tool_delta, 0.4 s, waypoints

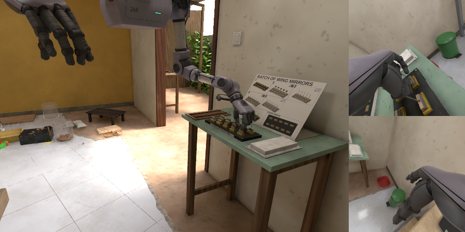R -218 9 419, 7 98 17, 89 1 -46, 96, tips 15 -12 123, 26 105 124, 5 106 125, -16 106 122, -40 102 103. L 327 350 917, 9 99 -12, -33 14 93, 4, tips 16 -33 108, 22 -60 110, 5 -44 73, -11 -40 65, -27 -38 59. Base. Camera 384, 0 30 95, 100 -1 0

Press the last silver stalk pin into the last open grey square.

R500500500t500500500 L516498424500500500513t500510500i501490500m500500501r500499501l500500500 B500500500
